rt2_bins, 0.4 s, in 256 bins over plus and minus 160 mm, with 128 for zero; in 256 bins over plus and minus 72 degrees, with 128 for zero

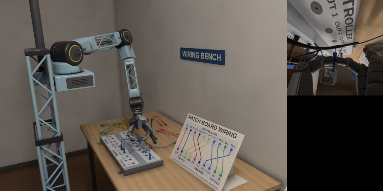R 428 -93 101, -23 -70 -68, 95 -32 0, 4, tips 0 -16 159, 30 94 176, 0 12 160, -30 94 176. Base. Camera -149 -1488 765, 39 89 -24, 91 -41 -5

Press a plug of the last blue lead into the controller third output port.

0 128 128 127 128 128 128 255 128 122 134 128 126 129 128 138 137 128 126 129 128 128 128
